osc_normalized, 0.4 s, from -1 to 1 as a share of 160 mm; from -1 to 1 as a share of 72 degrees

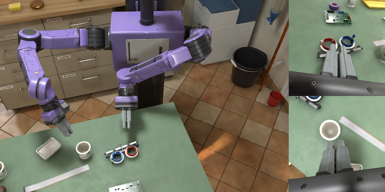R 549 -324 139, 32 34 -88, 90 -42 16, 7. L 490 -98 91, 91 0 -41, 0 -100 0, 7. Base. Camera 1233 -44 1129, -66 2 -75, 3 100 0

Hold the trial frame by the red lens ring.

[0.056, 0.500, 0.045, -0.207, 0.062, 0.079, 1.00, 0.026, -0.001, -0.036, 0.000, 0.000, 0.008, 0.82, 0.000, 0.000, 0.000]
